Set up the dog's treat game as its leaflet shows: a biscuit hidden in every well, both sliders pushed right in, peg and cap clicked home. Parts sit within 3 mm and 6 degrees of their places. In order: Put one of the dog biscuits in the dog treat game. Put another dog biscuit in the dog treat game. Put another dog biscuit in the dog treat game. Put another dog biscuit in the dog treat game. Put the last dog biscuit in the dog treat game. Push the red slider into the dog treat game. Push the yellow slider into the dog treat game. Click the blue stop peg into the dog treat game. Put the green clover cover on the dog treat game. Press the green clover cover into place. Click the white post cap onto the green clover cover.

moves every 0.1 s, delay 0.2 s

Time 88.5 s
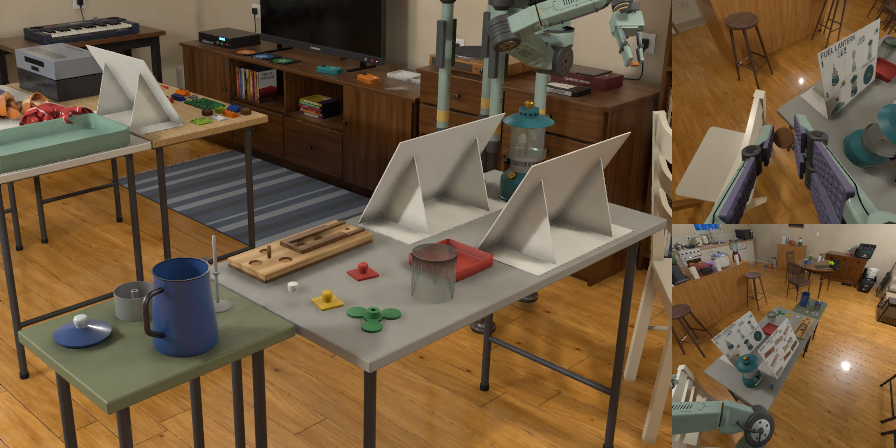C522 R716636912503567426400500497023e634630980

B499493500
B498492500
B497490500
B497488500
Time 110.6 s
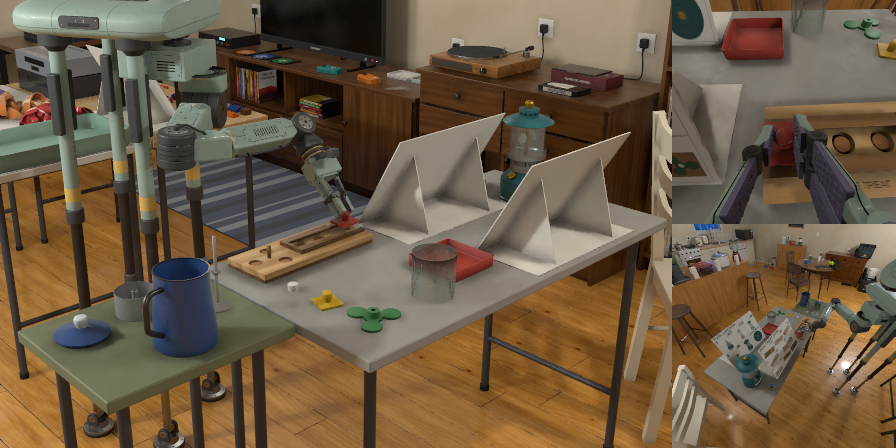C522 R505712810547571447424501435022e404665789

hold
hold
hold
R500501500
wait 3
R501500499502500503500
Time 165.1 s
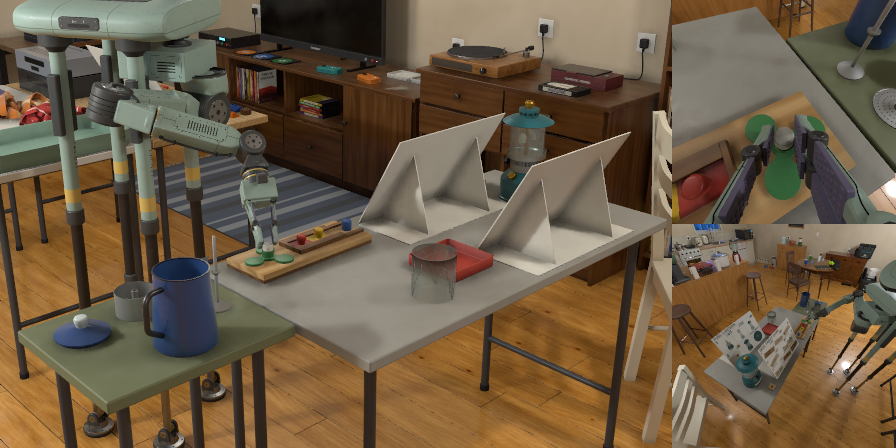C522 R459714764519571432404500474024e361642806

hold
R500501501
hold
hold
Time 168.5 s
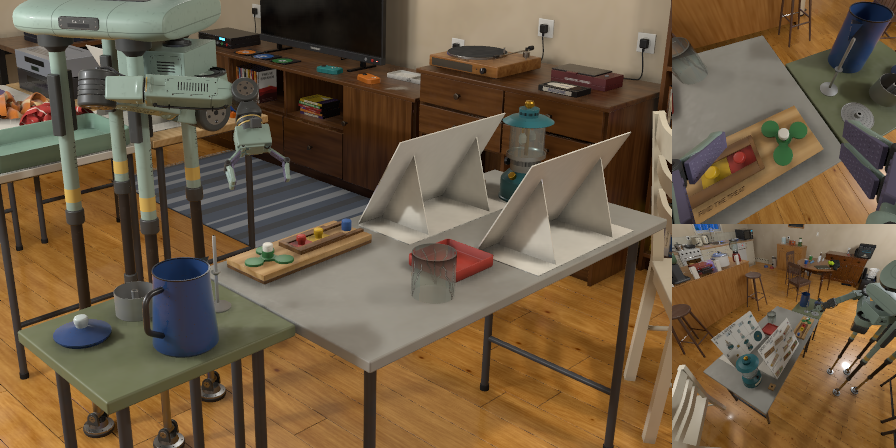C522 R456683776519571432404500473119e354635814

done
